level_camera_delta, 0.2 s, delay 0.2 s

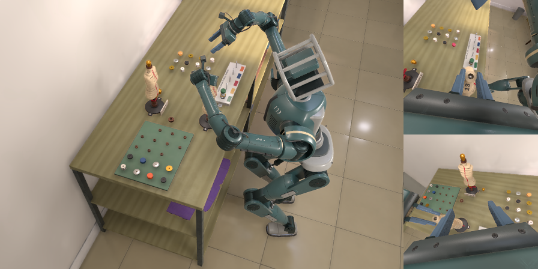R 50 1186 1502, -73 68 -7, -9 0 100, 77. L 36 1271 1356, 24 68 69, 94 0 -33, 25. Base. Camera 1585, 0 78 62, 100 0 0

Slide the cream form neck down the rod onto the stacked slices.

R500500500 L501511501500500500477 B500500500
